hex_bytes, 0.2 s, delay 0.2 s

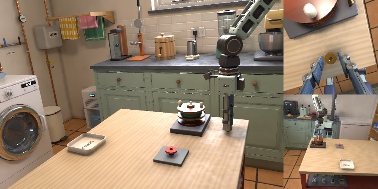R 282 397 844, -1 100 0, 49 0 87, 42. Base. Camera 431, -3 30 95, 100 9 0

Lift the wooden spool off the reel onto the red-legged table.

8507F562F800800800B2D800800800
